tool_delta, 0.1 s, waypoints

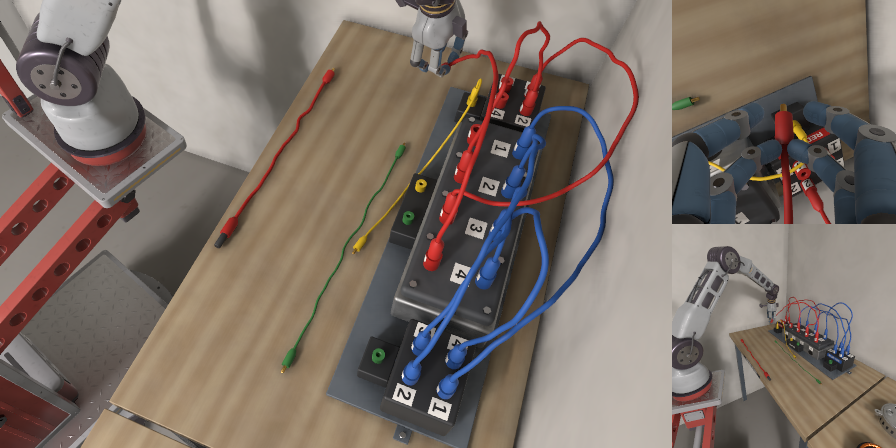R 203 693 805, 22 95 21, 61 -30 74, 33, tips 18 -24 147, 18 25 147, -18 10 144, -18 -10 144. Base. Camera 852, 0 85 53, 100 -1 0

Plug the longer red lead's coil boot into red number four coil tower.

R454522486505478472501t500500500i500500500m500482491r500518491 B500500500
